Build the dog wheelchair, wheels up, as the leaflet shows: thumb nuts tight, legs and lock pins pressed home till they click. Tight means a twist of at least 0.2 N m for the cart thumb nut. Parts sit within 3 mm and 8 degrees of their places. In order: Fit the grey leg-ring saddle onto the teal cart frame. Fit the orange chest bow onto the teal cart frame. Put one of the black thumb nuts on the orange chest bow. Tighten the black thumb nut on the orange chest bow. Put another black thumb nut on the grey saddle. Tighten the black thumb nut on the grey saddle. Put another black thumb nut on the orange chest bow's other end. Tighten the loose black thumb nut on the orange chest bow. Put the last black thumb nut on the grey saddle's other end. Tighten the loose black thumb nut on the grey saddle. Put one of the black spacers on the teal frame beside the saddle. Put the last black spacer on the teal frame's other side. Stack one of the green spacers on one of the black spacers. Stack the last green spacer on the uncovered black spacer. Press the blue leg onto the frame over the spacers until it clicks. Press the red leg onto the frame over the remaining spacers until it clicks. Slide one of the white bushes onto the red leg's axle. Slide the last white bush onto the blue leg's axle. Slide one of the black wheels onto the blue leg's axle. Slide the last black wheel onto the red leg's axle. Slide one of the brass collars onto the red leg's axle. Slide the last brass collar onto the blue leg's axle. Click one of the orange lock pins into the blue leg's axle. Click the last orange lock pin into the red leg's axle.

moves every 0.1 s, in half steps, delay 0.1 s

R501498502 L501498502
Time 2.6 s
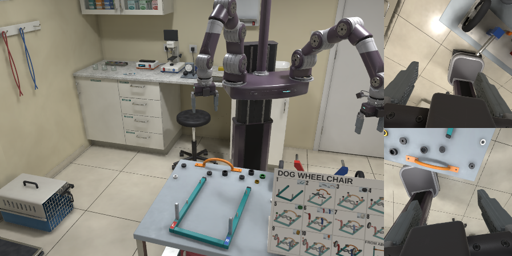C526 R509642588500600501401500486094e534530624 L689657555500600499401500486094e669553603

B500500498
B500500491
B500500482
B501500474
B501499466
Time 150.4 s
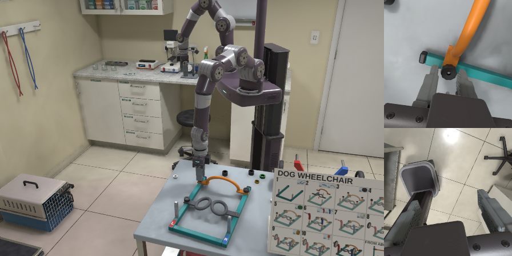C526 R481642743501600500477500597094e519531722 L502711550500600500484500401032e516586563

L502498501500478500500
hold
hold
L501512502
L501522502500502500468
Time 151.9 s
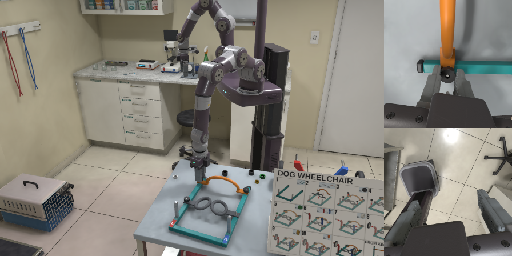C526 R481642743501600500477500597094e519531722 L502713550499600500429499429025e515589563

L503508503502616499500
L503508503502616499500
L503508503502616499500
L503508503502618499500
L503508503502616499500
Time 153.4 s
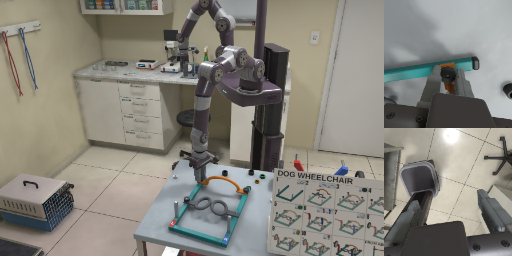C526 R481642743501600500477500597094e519531722 L502713550500600500576500565024e515589563

L502506501500616500500
L502506501500616500500
L502508501502610499510
L502506501502568499507
L502506501500524500500
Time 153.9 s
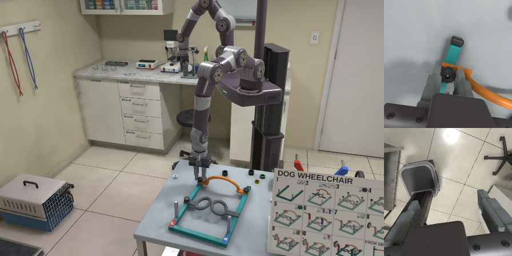C526 R481642743501600500477500597094e519531722 L502714550500600500593500463029e515589563

hold
L502496501
L502484501
L502476501501492502500
L502482501500450500500
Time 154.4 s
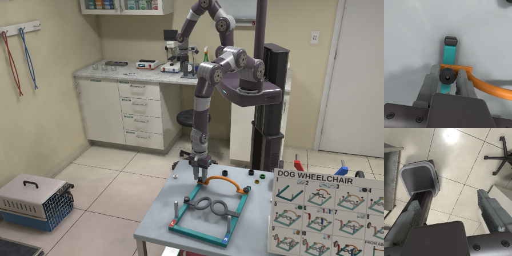C526 R481642743501600500477500597094e519531722 L502712550500600499589500455031e515587563

L502494499500406500500
L500500500500386500500
L502500501499384498500
L502498501499384498500
L502498501500384500500
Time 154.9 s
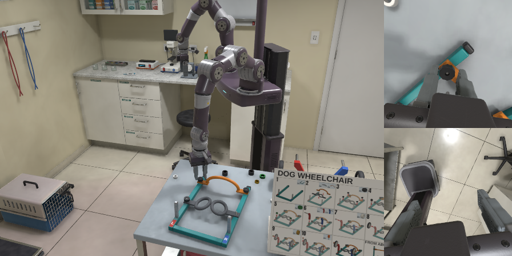C526 R481642743501600500477500597094e519531722 L502711550500600500594500534031e515586563

L502498501500384500500
L502498499500384500500
L502498499499384498500
L501500502499384498500
L501500502500384500500
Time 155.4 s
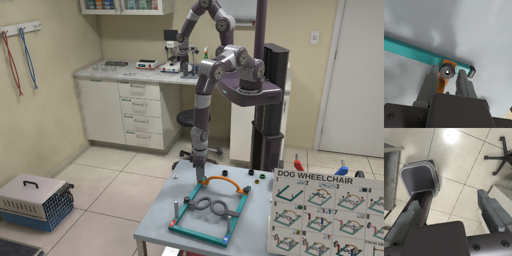C526 R481642743501600500477500597094e519531722 L502711550500600500511500599031e515586563

L502498501500384500500
L502498501500384500500
Re500498500 L502498501499386498500e504502505
L502498499499384498500
L500498500498384501500
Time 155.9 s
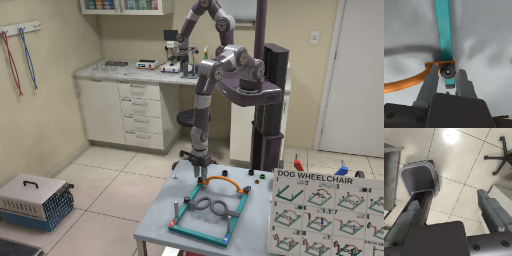C526 R481642743501600500477500597094e519531722 L502711550501600501410500544031e516587564

L501498502498384501500
L502498501500386500500
L502498499500384500500
L502500501500384500500
L501498502500384500500
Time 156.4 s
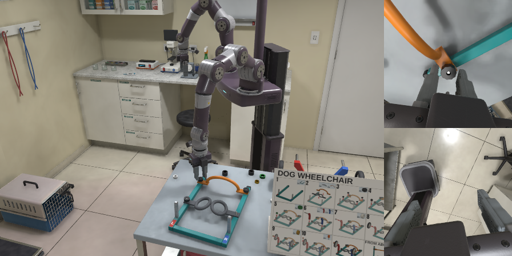C526 R481642743501600500477500597094e519531722 L502711550500600500415500448031e516587563

L500498500500384500500
L502498499498384499500
L502498501498392499500
L501498502500434500500
hold
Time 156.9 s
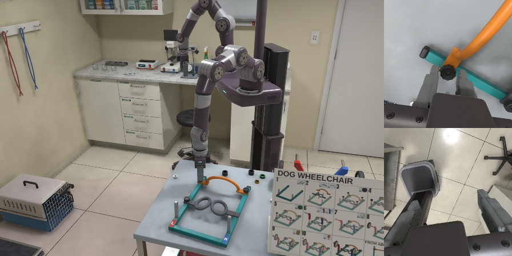C526 R481642743501600500477500597094e519531722 L502711550500600500507500400031e515586563

L502500499500498500500
hold
L502498501
L502500501
L501510502
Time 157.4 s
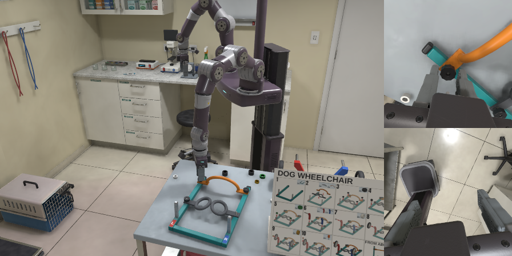C526 R481642743501600500477500597094e519531722 L502711550500600500517500401031e515587563

L501520502
L501514502
hold
hold
L502498499500500500469
